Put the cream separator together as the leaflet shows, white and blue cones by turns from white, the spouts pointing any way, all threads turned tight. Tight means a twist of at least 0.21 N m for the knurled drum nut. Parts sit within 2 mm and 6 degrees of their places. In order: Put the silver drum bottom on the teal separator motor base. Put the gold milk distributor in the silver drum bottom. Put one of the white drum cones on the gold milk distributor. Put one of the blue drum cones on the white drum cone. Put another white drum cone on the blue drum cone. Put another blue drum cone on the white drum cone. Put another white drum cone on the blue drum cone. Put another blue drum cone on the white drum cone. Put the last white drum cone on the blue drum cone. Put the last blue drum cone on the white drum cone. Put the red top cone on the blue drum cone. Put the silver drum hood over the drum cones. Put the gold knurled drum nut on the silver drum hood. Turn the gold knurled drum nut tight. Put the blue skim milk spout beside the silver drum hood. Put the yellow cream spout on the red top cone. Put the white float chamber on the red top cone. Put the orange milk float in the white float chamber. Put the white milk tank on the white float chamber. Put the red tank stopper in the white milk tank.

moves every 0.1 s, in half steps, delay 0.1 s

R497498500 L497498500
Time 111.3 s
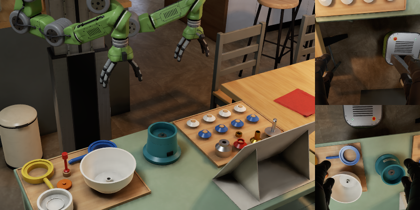C531 R470700632500600500591500542126t518426647i518574647m482574647r482426647e406665664 L545715724500600500409500458126t518574647i518426647m482426647r482574647e472675717

B501503503
B504512511
R500500503 B507525522
B510536533
B512545541
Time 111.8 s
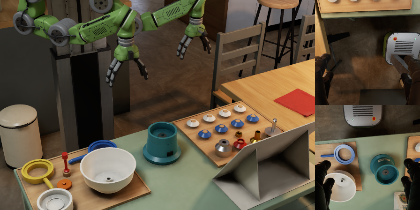C531 R487700638500600500587499549126t518426647i518574647m482574647r482426647e419665665 L555714735500600500413500451126t518574647i518426647m482426647r482574647e481675722

B513551546
B514553548
B513552547
L490496502 B512547543
B510540537
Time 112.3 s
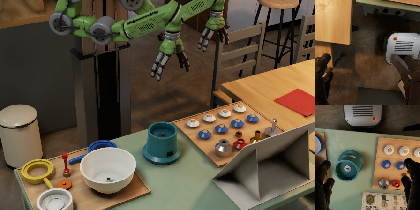C531 R526700656499600500579501562126t518426647i518574647m482574647r482426647e455665672 L577715762499600500421499438126t518574647i518426647m482426647r482574647e507675739

B508531529
B506519518
hold
hold
hold
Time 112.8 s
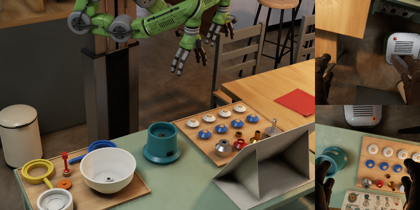C531 R538700663499600500575500566126t518426647i518574647m482574647r482426647e466665675 L583715773500600500425499434126t518574647i518426647m482426647r482574647e514675745

hold
hold
hold
hold
hold
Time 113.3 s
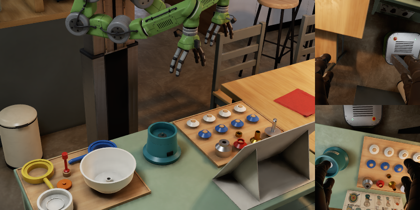C531 R538700663500600500575500566126t518426647i518574647m482574647r482426647e467665675 L583715773500600500425500434126t518574647i518426647m482426647r482574647e514675745

hold
hold
R499498477 L518498498t500497500i500504500m500504500r500496500
R505496453500498500500 L548498495500502500500t500491500i500509500m500509500r500491500
R504496430 L573498488500504500500t500488500i500512500m500512500r500488500
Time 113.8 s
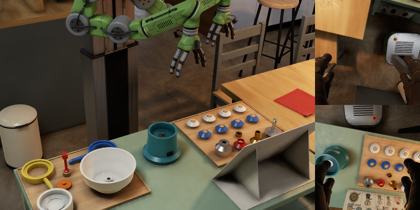C531 R538699658500600500574500567126t518426647i518574647m482574647r482426647e468664674 L587714772500600500425500434123t518570647i518431647m482431647r482569647e519675747

R499496412500496500500 L591500481500506500500t500490500i500511500m500511500r500489500
R489496400 L599500472500508500500t500493500i500511500m500511500r500489500
R477494395499496499500 L600496462501510499500t500495500i500511500m500511500r500489500
R466492395499496499500 L596494452503514497500t500495500i500511500m500511500r500489500
R459492400499496499500 L591494445503518497500t500494500i500511500m500511500r500489500
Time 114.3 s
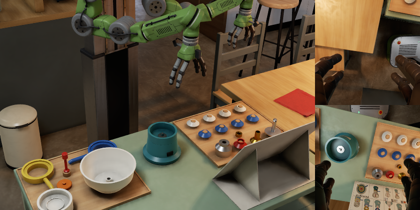C531 R534698632500600501572499569126t518426647i518574647m482574647r482426647e469662665 L614715763498600501419499441091t518556647i518449647m482449647r482551647e542674750

R452494402497496500500 L588494440501520499500t500492500i500511500m500511500r500489500
R449494404499496501500 L585494434501524499500t500491500i500510500m500510500r500490500
R444494408499496501500 L579496426501528499500t500491500i500505500m500505500r500495500
R437494412497496500500 L573496420504530498500t500491500i500503500m500503500r500497500
R430494417 L564494412504532498500t500503500i500502500m500502500r500498500
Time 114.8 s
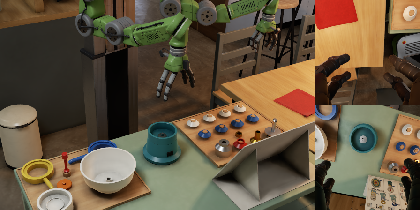C531 R520697606500600501569500572126t518426647i518574647m482574647r482426647e466659656 L637714745496600505408499461066t518543647i518461647m482461647r482539647e564669744

R424494420500496500500e484502467 L557494408504534498500t500494499i500515498m500515498r500485498e553470457
R419494423 L547494407504538498500t500498500i500501500m500501500r500499500
R416494429497496500500 L541494408503538497500t500495500i500497500m500497500r500503500
R412494436497496500500 L532494409503538497500t500498500
R410494442 L525496414504538498500
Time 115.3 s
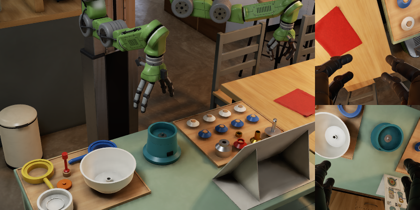C531 R499696585501600500566499575126t518426647i518574647m482574647r482426647e460658648 L650713720498599510400499494060t518539647i518463647m482463647r482537647e576661731

R411494449499498501500 L518496416506538497500
R415494454499496501500 L511496417504538496500
R428496466 L505496421503538497500
R447496478 L502494423503538497500
R471498490 L500494426504538496500
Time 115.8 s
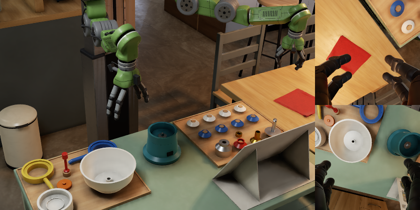C531 R479695574501600500565499576126t518426647i518574647m482574647r482426647e454656644 L654712698504599515404500529060t518538647i518462647m482462647r482538647e580656718

R490498499 L494496429506538497500
L491496432504538498500
R500500503500498500500 L489496435503538497500
L486496438503538494500
R497498503500500500500 L482494440503538494500
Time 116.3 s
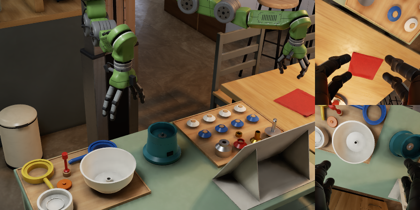C531 R478695574500600500564500577126t518426647i518574647m482574647r482426647e453656644 L652712679512598516421500561060t518538647i518462647m482462647r482538647e577653708

L478494441504536496500
L478496444504536496500
L476496446504538496500
L474496449501538496500
L471496452501538496500
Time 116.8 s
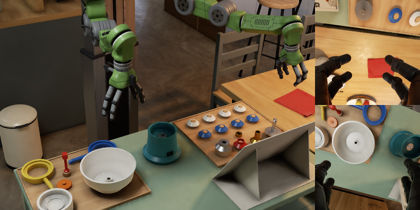C531 R478695574500600500564500576126t518426647i518574647m482574647r482426647e453656644 L647711663522597514447500585060t518538647i518462647m482462647r482538647e571655702

L471496455503536494500
L471496457503534494500
L473494462501534496500
L475496471500528497500
L482498481500518497500
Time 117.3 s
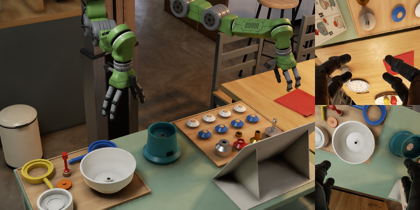C531 R478695574500600500565500576126t518426647i518574647m482574647r482426647e453656644 L640710652529595507476500597060t518538647i518462647m482462647r482538647e565659700

L490500491499510499500e496498496
Re503508494 Le500492497
L499498504500500500500
hold
R499498501
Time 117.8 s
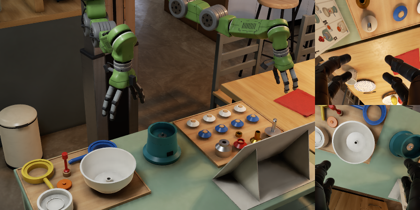C531 R478694574500600500564500576126t518426647i518574647m482574647r482426647e453657643 L639710650530595506480500598060t518538647i518462647m482462647r482538647e563658699

L499498501
hold
R499498504
hold
R499498504
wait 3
R497502503 L497502503
R497510503e501512496 L497510503e503510497
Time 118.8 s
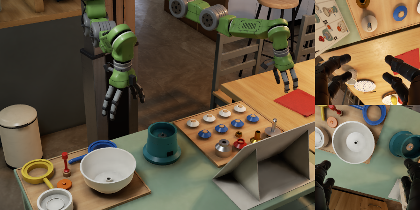C531 R478695574500600500564500576126t518426647i518574647m482574647r482426647e453657644 L639710650530595506480500598060t518538647i518462647m482462647r482538647e563658699

R499524501e501524496 L499524501e503524497
R499536501e501536496 L500536503e503534497
R499546501e503546497 L500544503e501540499
R499548501e503550497 L499548501e501544499
R500546503e503548497 L499546501e501546499
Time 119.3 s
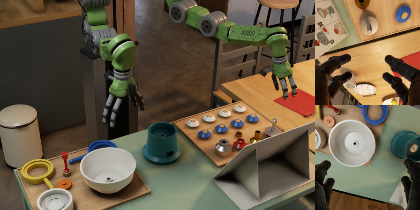C531 R477705574500600500565500576126t518426647i518574647m482574647r482426647e453667644 L639721650530595506480500598060t518538647i518462647m482462647r482538647e564668699

R500544503e503546497 L497544503e501544499
R497542503e503544497 L497542503e501542499
R497542503e501544496 L497542503e503542497
R499540501e501542496 L499540501e503542497
R499542501e503544497 L499542501e503542497
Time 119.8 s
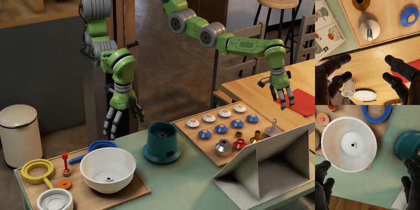C531 R477718574500600500565500576126t518426647i518574647m482574647r482426647e453679644 L638733650530595506480500598060t518538647i518462647m482462647r482538647e563681699

R499542501e503544497 L499542501e503542497
R500544503e503544497 L499544504e501542499
R500540503e503542497 L499540504e501540499
R499538501e503540497 L499538501e503538497
R497532503e501536496 L499532501e503536497
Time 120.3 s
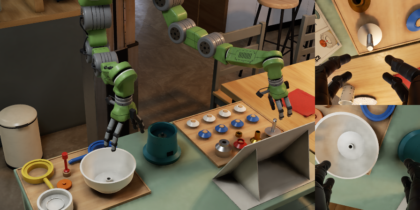C531 R478729574500600500564500576126t518426647i518574647m482574647r482426647e453691644 L639745650530595506480500598060t518538647i518462647m482462647r482538647e564692699

R499520501e501526496 L499520501e503528497
Re501512496 Le503512497
hold
R499500504 L497500503
hold
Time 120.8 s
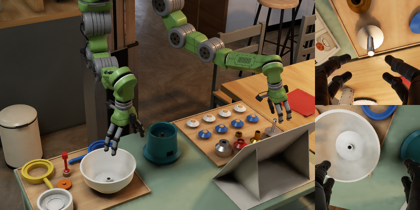C531 R478732574500600500565500576126t518426647i518574647m482574647r482426647e453694644 L639748650530595506480500598060t518538647i518462647m482462647r482538647e564696699

hold
L499520507t500497500i500503500m500503500r500497500
L496542510t500492500i500508500m500508500r500492500
L496556510t500488500i500512500m500512500r500488500
L497554506t500488500i500512500m500512500r500488500
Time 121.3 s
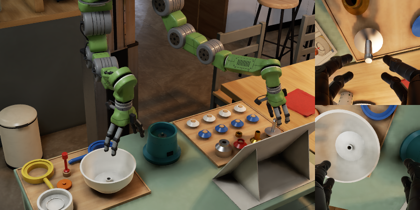C531 R478732574500600500564500576126t518426647i518574647m482574647r482426647e453694644 L638756651530595506480500598045t518530647i518469647m482469647r482531647e563700700

L497544503t500488500i500512500m500512500r500488500
L499530501t500488500i500512500m500512500r500488500
L499514501t500488500i500512500m500512500r500488500
Lt500497499i500504499m500504499r500496499
L497500503t500492497i500512496m500512496r500488496
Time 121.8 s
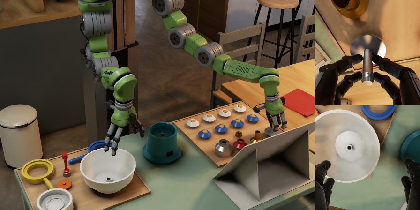C531 R478732574500600500565500576126t518426647i518574647m482574647r482426647e453694644 L638763651530595506480500598014t518514647i518485647m482486647r482514647e563702701

Lt500487494i500519491m500518491r500482491
Lt500484493i500523489m500521490r500479490
Lm500514493r500486493
Lt500484493i500523489m500514493r500486493
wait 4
L497496503
hold
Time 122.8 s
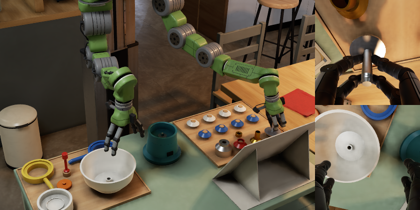C531 R478732574500600500565500576126t518426647i518574647m482574647r482426647e453694644 L638763652530595506480500598010t518512646i518486646m482495642r482505642e562703701

hold
L500496503
hold
L499492501
L496474502
L492454500
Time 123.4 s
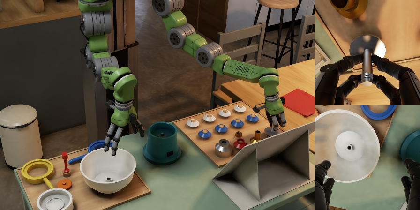C531 R478732574500600500565500576126t518426647i518574647m482574647r482426647e453694644 L638762652530595506480500598010t518512646i518486646m482495642r482505642e562702701

L481444497
L464442492
L436446484
L411452475
L398464472
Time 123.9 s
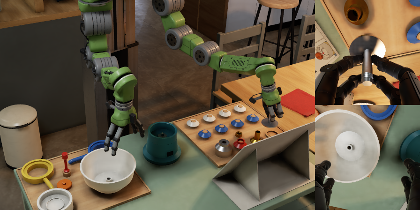C531 R478732574500600500565500576126t518426647i518574647m482574647r482426647e453694644 L628748649531595505480501598010t518512646i518486646m482495642r482505642e555702701

L394474471
L391480471
L391480471
L391480471
L391480471
